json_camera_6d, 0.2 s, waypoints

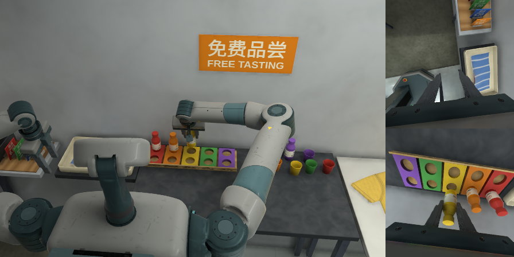R -7 28 1491, 6 35 93, -100 -5 8, 39. L -525 126 1260, 3 65 76, 9 -76 65, 59. Base. Camera 1076, -1 -77 -63
{"right": {"position": [-0.007, 0.028, 1.491], "rotation": [-0.072, 0.934, -0.351, -0.996, -0.047, 0.082], "gripper": 0.039}, "left": {"position": [-0.525, 0.126, 1.260], "rotation": [-0.995, -0.052, 0.082, 0.093, -0.757, 0.647], "gripper": 0.059}, "base": [0.000, 0.000, 0.000]}

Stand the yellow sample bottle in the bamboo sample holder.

{"right": {"position": [-0.007, 0.044, 1.504], "rotation": [-0.070, 0.933, -0.352, -0.996, -0.046, 0.077], "gripper": 0.036}, "left": {"position": [-0.525, 0.126, 1.260], "rotation": [-0.995, -0.052, 0.082, 0.093, -0.757, 0.647], "gripper": 0.059}, "base": [0.000, 0.000, 0.000]}
